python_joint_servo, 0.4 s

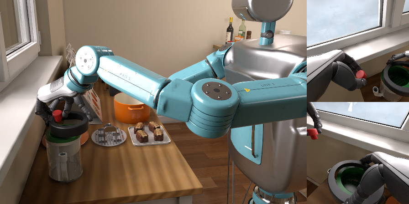R joints 68 14 -16 68 44 -77 20, 709 -151 910, -3 51 -86, 100 7 0, 96, tips 16 -22 118, 22 113 120, 4 113 122. L joints 98 13 -67 59 66 -61 54, 722 13 997, 1 -50 -87, -100 -1 0, 19, tips 16 -29 124, 21 -65 125, 4 -62 125. Torso joints 203. Base. Camera 626 791 1269, -20 -93 -30, -98 21 2
right.servo_j([1.195, 0.239, -0.277, 1.184, 0.769, -1.346, 0.353])
right.gripper.move(0.096)
right.move_thumb(0.016, -0.022, 0.118)
right.move_index(0.022, 0.113, 0.120)
right.move_middle(0.004, 0.113, 0.122)
left.servo_j([1.716, 0.232, -1.165, 1.031, 1.157, -1.058, 0.945])
left.gripper.move(0.019)
left.move_thumb(0.016, -0.029, 0.124)
left.move_index(0.021, -0.065, 0.125)
left.move_middle(0.004, -0.062, 0.125)
torso.move(0.203)
base.move(0.000, 0.000, 0.000)

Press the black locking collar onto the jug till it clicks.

right.servo_j([1.241, 0.210, -0.265, 1.020, 0.789, -1.257, 0.272])
right.move_thumb(0.015, 0.004, 0.125)
right.move_index(0.021, 0.093, 0.125)
right.move_middle(0.006, 0.101, 0.124)
left.servo_j([1.716, 0.232, -1.165, 1.030, 1.158, -1.057, 0.944])
left.gripper.move(0.005)
left.move_thumb(0.017, -0.042, 0.121)
left.move_index(0.020, -0.056, 0.123)
left.move_middle(0.005, -0.059, 0.124)
